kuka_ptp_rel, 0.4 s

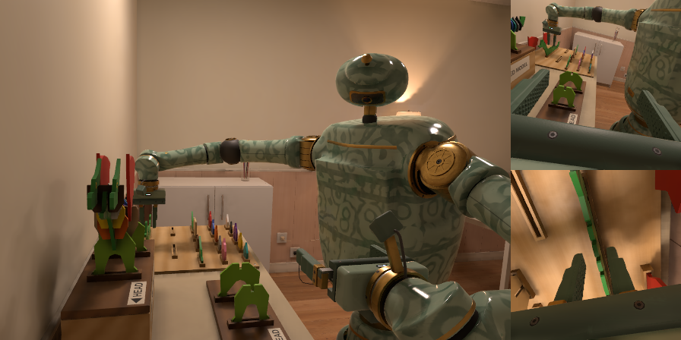R joints 97 60 -96 58 -116 97 -109, 555 -532 76, 0 1 -100, 98 -21 0, 28. L joints 38 68 -25 87 -59 115 -127, 422 316 240, -19 -98 -1, -98 19 0, 110. Torso joints 258. Base. Camera 773 743 428, -43 -89 -12, -90 43 4

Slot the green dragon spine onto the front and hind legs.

R: PTP_REL {A1 0.09, A2 0.04, A3 -0.01, A4 0.34, A5 -0.10, A6 0.07, A7 0.28}
L: PTP_REL {A1 -0.02, A2 0.01, A3 0.00, A4 -0.03, A5 -0.01, A6 0.05, A7 -0.06}
